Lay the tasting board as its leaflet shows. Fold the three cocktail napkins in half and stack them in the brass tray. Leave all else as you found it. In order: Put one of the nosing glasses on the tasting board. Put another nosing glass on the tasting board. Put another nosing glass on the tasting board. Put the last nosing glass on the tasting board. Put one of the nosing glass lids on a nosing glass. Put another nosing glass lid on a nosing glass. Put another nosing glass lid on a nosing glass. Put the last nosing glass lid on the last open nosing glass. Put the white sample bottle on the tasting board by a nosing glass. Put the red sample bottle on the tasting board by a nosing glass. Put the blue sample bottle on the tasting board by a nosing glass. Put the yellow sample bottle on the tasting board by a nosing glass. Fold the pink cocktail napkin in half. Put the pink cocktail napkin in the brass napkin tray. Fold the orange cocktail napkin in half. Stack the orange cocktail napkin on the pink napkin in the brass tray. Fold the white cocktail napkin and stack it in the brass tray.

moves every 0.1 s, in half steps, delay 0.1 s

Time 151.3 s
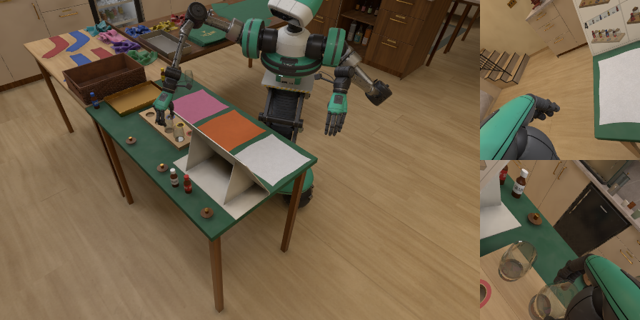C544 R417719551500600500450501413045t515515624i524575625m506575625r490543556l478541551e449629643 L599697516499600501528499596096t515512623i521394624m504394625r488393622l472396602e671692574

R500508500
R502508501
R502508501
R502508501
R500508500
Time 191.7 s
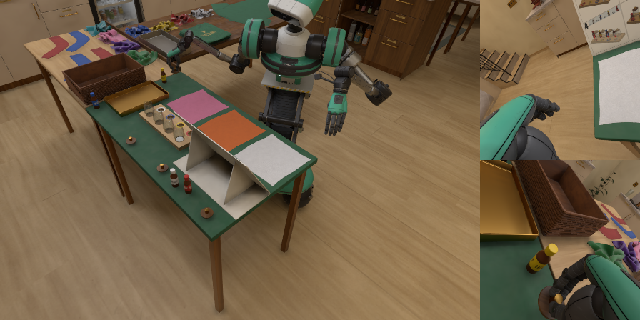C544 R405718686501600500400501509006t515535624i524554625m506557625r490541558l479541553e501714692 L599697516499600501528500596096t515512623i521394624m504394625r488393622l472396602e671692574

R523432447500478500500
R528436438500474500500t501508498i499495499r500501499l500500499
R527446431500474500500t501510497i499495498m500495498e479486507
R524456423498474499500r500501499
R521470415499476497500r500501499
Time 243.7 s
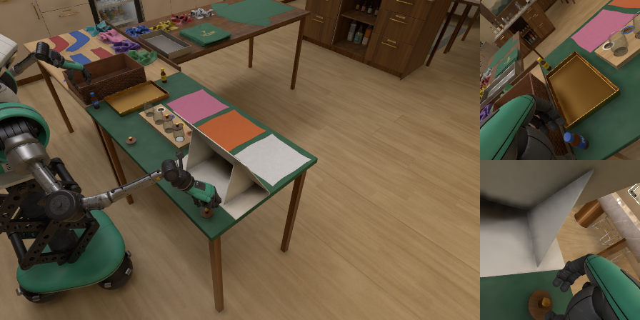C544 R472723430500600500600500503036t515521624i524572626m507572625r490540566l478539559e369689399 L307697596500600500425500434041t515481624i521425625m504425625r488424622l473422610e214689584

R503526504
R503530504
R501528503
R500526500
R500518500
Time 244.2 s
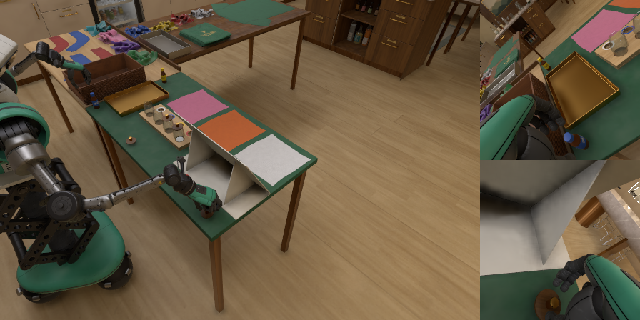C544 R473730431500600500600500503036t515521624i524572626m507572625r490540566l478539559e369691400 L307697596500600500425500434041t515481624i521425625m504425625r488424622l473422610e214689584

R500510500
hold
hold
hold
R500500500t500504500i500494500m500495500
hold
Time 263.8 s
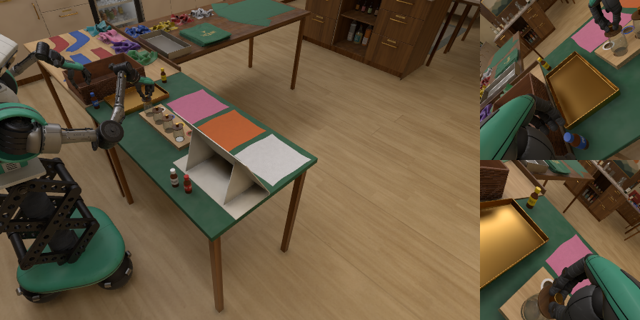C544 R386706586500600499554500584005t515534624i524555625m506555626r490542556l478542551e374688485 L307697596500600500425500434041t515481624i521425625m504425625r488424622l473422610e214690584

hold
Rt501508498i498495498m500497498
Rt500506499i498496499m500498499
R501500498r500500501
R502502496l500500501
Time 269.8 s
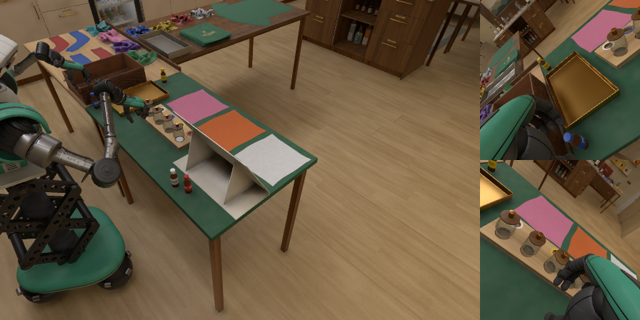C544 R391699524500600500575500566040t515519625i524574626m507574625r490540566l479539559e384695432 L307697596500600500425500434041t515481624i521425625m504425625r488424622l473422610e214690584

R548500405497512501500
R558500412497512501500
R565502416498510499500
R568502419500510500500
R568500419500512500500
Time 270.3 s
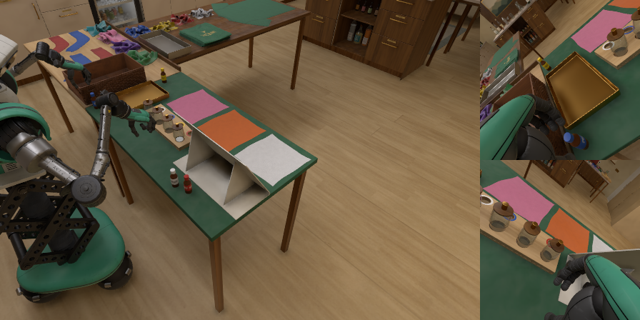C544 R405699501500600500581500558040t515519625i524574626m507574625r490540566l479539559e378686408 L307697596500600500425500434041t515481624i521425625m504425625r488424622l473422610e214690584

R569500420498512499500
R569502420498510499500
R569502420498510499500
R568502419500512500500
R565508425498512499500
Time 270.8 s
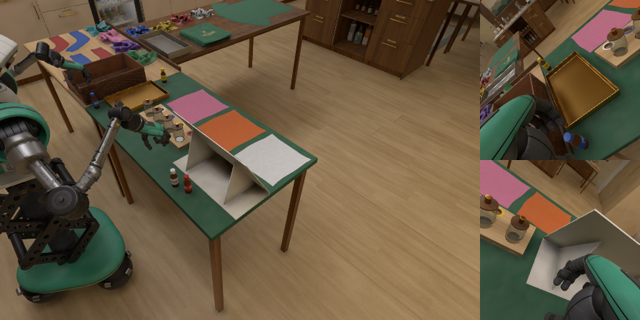C544 R423699482499600500586500551040t515519625i524574626m507574625r490540566l479539559e369687397 L307697596500600500425500434041t515481624i521425625m504425625r488424622l473422610e214690584

R560518431498510499500
R548528446498506499500
R535538464
R520536481
R511528490
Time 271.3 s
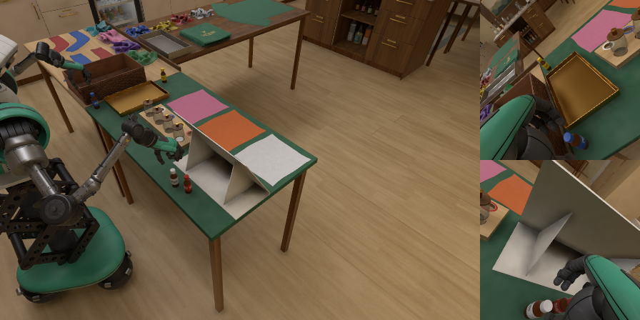C544 R436707468499600500589501546040t515519625i524574626m507574625r490540566l479539559e365692396 L307697596500600500425500434041t515481624i521425625m504425625r488424622l473422610e214690584

R504514495
R501506498
hold
hold
R499502502
R499506502
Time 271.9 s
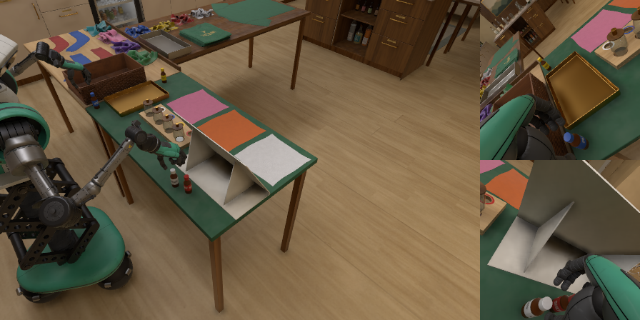C544 R436709467500600500589501545040t515519625i524574626m507574625r490540566l479539559e364693396 L307697596500600500425500434041t515481624i521425625m504425625r488424622l473422610e214690584

R499512502
R499516502
R499520502501502498500
R499524502
R497524501
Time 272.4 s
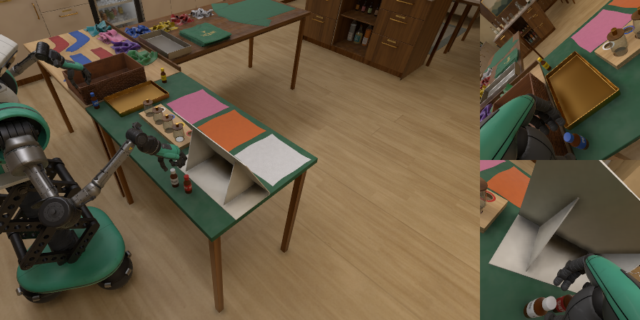C544 R436713468500600500589500545040t515519625i524574626m507574625r490540566l479539559e362695397 L307697596500600500425500434041t515481624i521425625m504425625r488424622l473422610e214690584

R498520499
R500514500
R500510500
hold
hold
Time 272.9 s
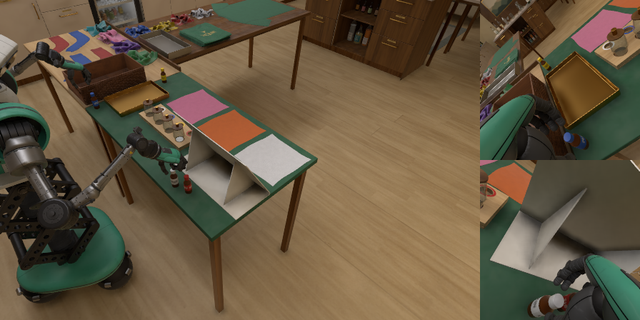C544 R436717468500600500589500545040t515519625i524574626m507574625r490540566l479539559e361697396 L307697596500600500425500434041t515481624i521425625m504425625r488424622l473422610e214690584

hold
Rt500504500i500497500m500497500
Rt500506500i500494500m500495500
hold
Rt500505500i500494500m500495500
Rt500505500i500494500m500495500
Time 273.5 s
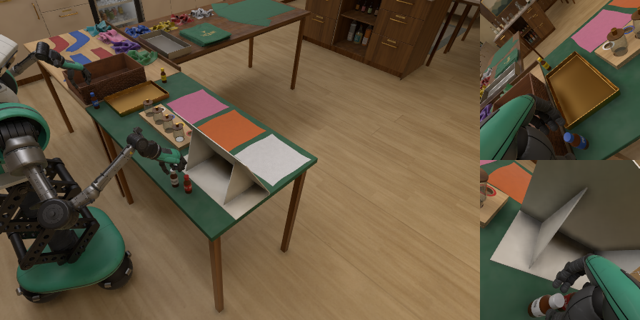C544 R436717468500600500589500545028t515525625i524568626m507569625r490540566l479539559e361697396 L307697596500600500425500434041t515481624i521425625m504425625r488424622l473422610e214690584

Rt500505500i500494500m500495500
Rt500505500i500494500m500495500
Rt500505500i500494500m500495500
Rt500505500i500494500m500495500
Rt500501500i500494500m500495500
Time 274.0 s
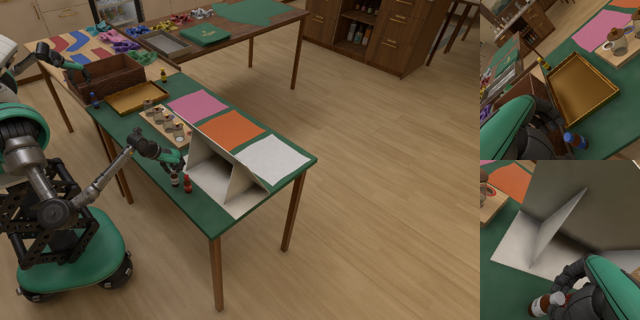C544 R436717468500600500589500545014t515531625i524559626m507561626r490540566l479539559e361697396 L307697596500600500425500434041t515481624i521425625m504425625r488424622l473422610e214690584

Rt500504498i500498499m500499499
Rt500511496i499496498m499497498r500500498l500500499
Rt501517494i499495497m499496497r500500497l501500497
Rt501516495i498493497m499494497
Rr500500497l501501497
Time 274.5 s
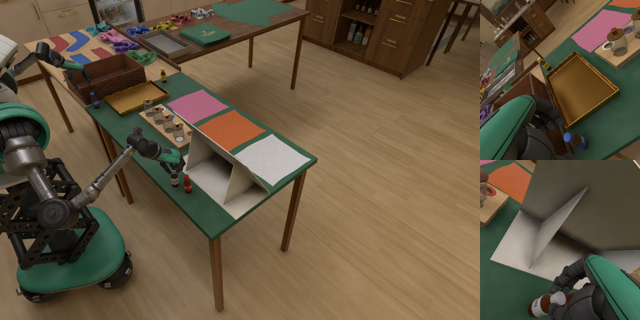C544 R436717468500600500589500545011t515533624i524558625m506562625r490540563l479539557e361697396 L307697596500600500425500434041t515481624i521425625m504425625r488424622l473422610e214690584

Rt502513496m500493497r500500497l501500497
hold
Rr500500497l500500498
hold
Rr500501497l500501498
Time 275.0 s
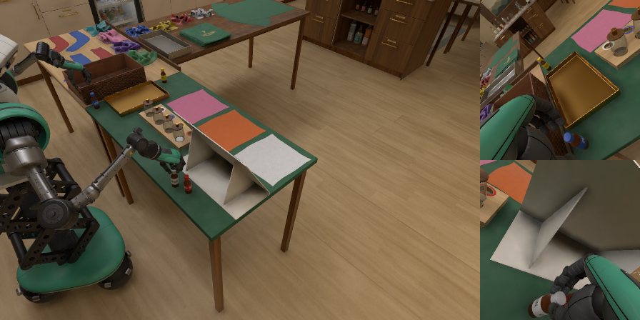C544 R436717468500600500589500545011t515533624i523558625m506561625r490540559l479540554e361697396 L307697596500600500425500434041t515481624i521425625m504425625r488424622l473422610e214690584

R500492500
R499484502
R499468502500498500500r499501498l500501499
R496456505
R485444517500496500500
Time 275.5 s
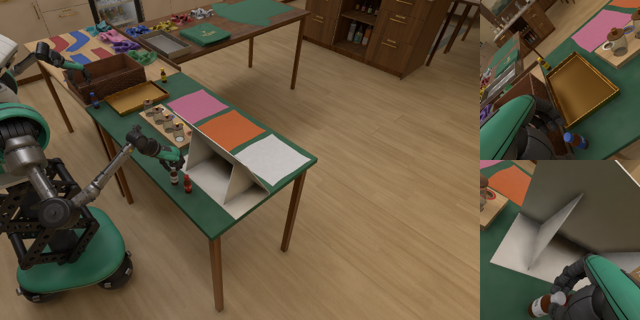C544 R436711468500600500589500545011t515533624i523558625m506561625r490541557l479541552e363695397 L307697596500600500425500434041t515481624i521425625m504425625r488424622l473422610e214690584

R471444533500494500500r500502499l500501499
R455454552500492500500
R444468566499490502500
R438474574500488500500e531466506
R436476573500486500500
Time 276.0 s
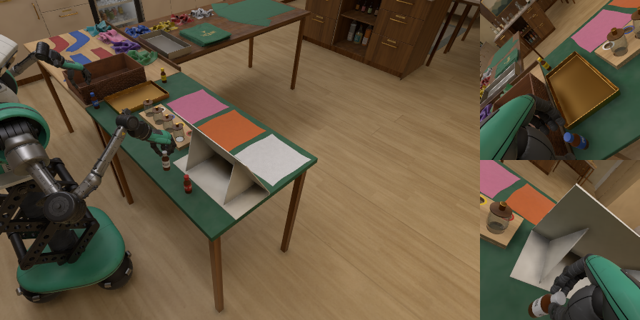C544 R424701481500600499586500552011t515533624i523558625m506561625r490543556l478542551e370688398 L307697596500600500425500434041t515481624i521425625m504425625r488424622l473422610e214690584

R436476573502486501500
R436474573502488501500
R435474575502488501500e539488543
R436474573502488501500e539514563
R437476576502488501500
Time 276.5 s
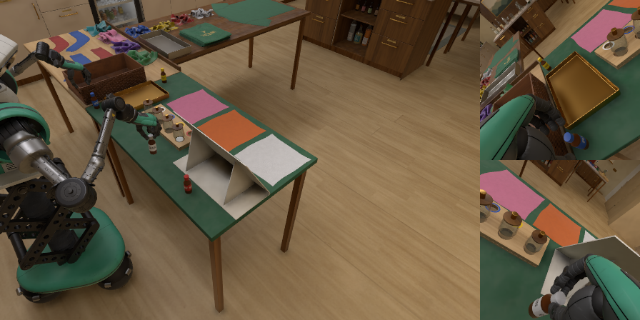C544 R406695501501600499579500561011t515533624i523558625m506561625r490543556l478542551e379683407 L307697596500600500425500434041t515481624i521425625m504425625r488424622l473422610e214689584

R437478576501488503500t500513497
R440474578502486501500
R446476580502486501500
R454476587502486501500
R463478591500486500500
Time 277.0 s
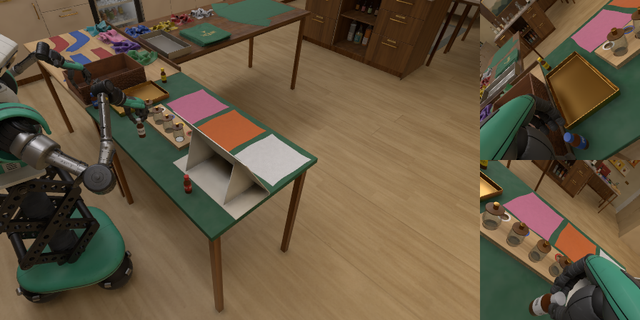C544 R393689519500600500572500569012t515533625i523558625m506561625r490543556l478542551e387689432 L307697596500600500425500434041t515481624i521425625m504425625r488424622l473422610e214689584

R473478593500484500500
R481480595502484501500
R489480597502484501500
R493480597502484501500
R498482597502484501500
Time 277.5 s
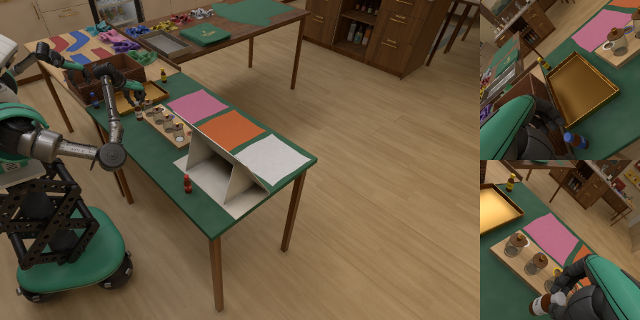C544 R388684543500600499562501579012t515533625i523558625m506561625r490543556l478542551e388686457 L307697596500600500425500434041t515481624i521425625m504425625r488424622l473422610e214689584

R501484596503484499500
R507488597503486499500
R513492597503488499500
R520498596503492499500
R526502594503494499500
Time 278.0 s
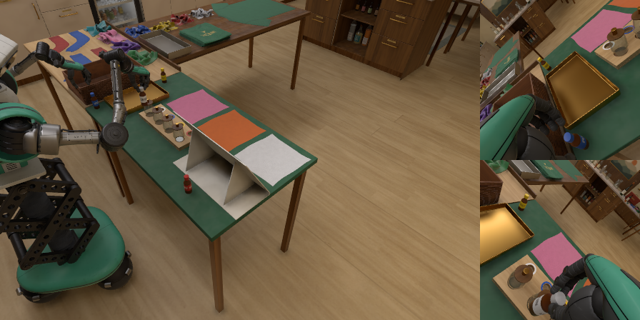C544 R390682568500600499552501585012t515533625i523558625m506561625r490543556l478542551e384679476 L307697596500600500425500434041t515481624i521425625m504425625r488424622l473422610e214689584

R528504594502494501500
R530504594503494499500
R531508593503494499500
R527518586503494499500
R520548561
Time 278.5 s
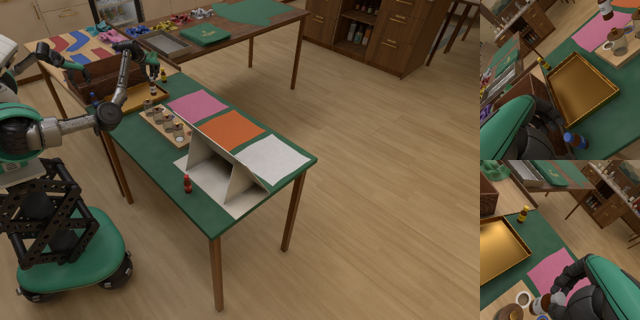C544 R397684594499600498547502588012t515533625i523558625m506561625r490543556l478542551e375668494 L307697597500600500425500434041t515481624i521425625m504425625r488424622l473422610e214689584

R511576532
R507590508
R504586500
R504572497t501514496
R501556498
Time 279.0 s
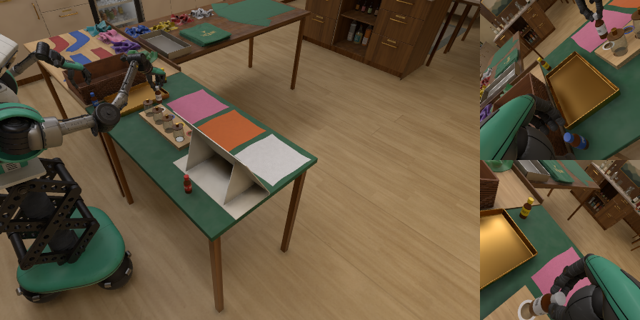C544 R398703596500600499547501588012t515533625i523558625m506561625r490543556l478542551e372677494 L307697596500600500425500434041t515481624i521425625m504425625r488424622l473422610e214690584

R500536500
R498522499
R500510500
R501502498
hold
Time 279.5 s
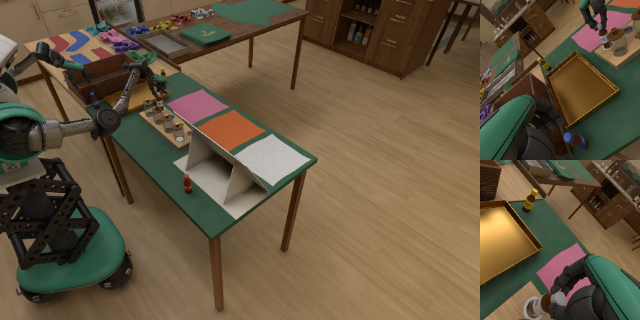C544 R398708597500600500547500588011t515533625i523558625m506561625r490543556l478542551e372680493 L307697596500600500425500434041t515481624i521425625m504425625r488424622l473422610e214690584

hold
hold
R500500500
hold
R498502499
R499504497e504498495
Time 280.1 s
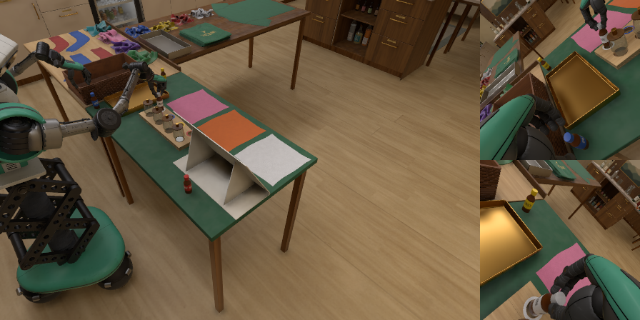C544 R398709597500600500547500588011t515533625i523558625m506561625r490543556l478542551e372680493 L307697596500600500425500434041t515481624i521425625m504425625r488424622l473422610e214690584

R499506497
R501506498
R500508500
R500506500
R500506500
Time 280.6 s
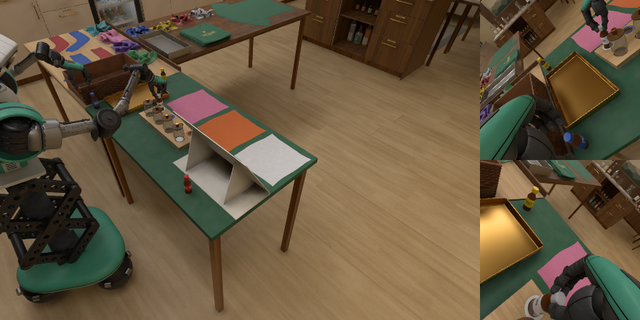C544 R398711596500600500547500588011t515533625i523558625m506561625r490543556l478542551e372680493 L307697596500600500425500434041t515481624i521425625m504425625r488424622l473422610e214689584

R500508500
R501508498
R498508499
R498508499
R498508499
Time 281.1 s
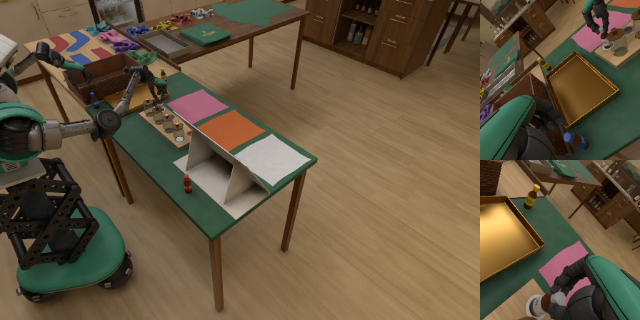C544 R398713596500600500547500588011t515533625i523558625m506561625r490543556l478542551e372681492 L307697596500600500425500434041t515481624i521425625m504425625r488424622l473422610e214689584

R501508498
R501506498
R500506500
R500508500
R500498500
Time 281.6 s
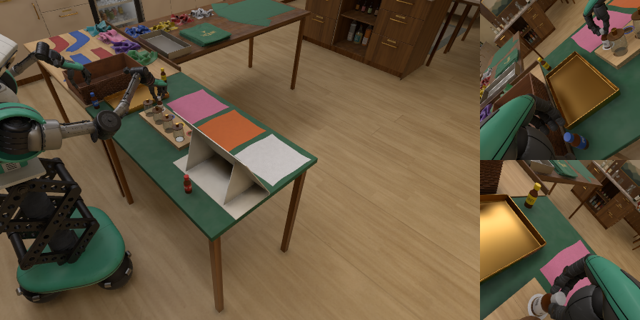C544 R398714596500600500547500588011t515533625i523558625m506561625r490543556l478542551e372682492 L307697596500600500425500434041t515481624i521425625m504425625r488424622l473422610e214689584

hold
hold
hold
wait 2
R500500500t501512496i499495498m500495498
Rt500504499i500498500m500498500
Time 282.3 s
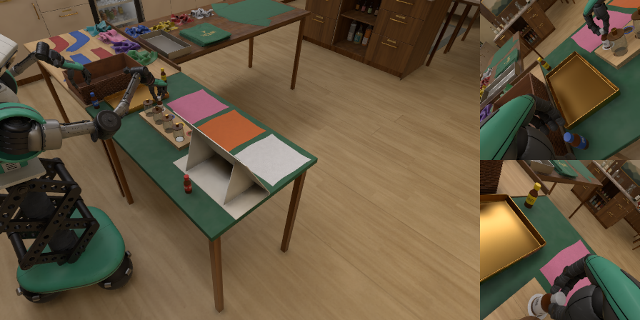C544 R398714596500600500547500588011t515533625i523558625m506561625r490543556l478542551e372682492 L307697596500600500425500434041t515481624i521425625m504425625r488424622l473422610e214689584

Rt500499500i500501500m500501500
Rt500499500i500501500m500501500
Rt500498500i500502500m500502500
Rt500498500i500502500m500502500
Rt500494500i500506500m500505500r500499501l500500501
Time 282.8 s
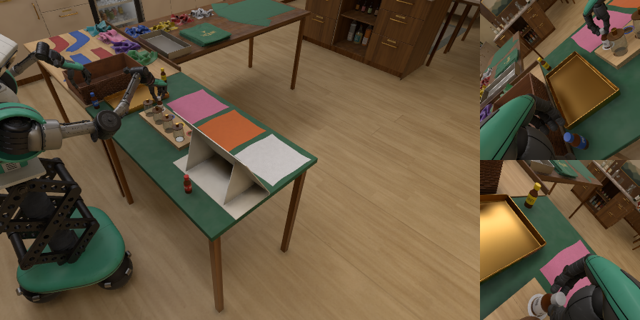C544 R398714596500600500547500588017t515530625i524560625m506564625r490543556l478542551e372682492 L307697596500600500425500434041t515481624i521425625m504425625r488424622l473422610e214689584

Rt500493500i500508500m500507500r500498504l500498504
Rt500495500i500507500m500505500l500499503
Rm500502500r500499507l501498505
Ri500502500r500499505l500500503
Rr500499504l500500503
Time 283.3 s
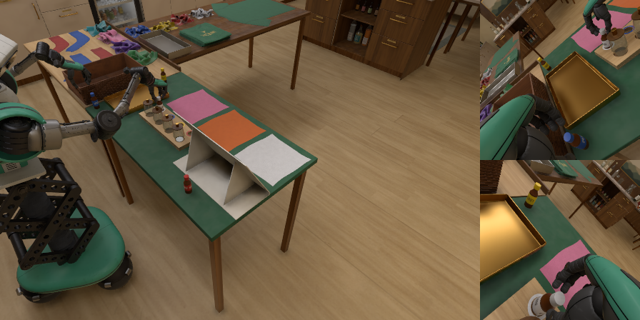C544 R398714596500600500547500588030t515524625i524569625m506570625r490541563l478540556e372682492 L307697596500600500425500434041t515481624i521425625m504425625r488424622l473422610e214689584

Rr500500502l500500502
Rr500500502
hold
Rl501500501
hold
Rt500499500i500502500m500501500
R501494498t500497500i500504500m500503500l500499501
R501484498
R500468500
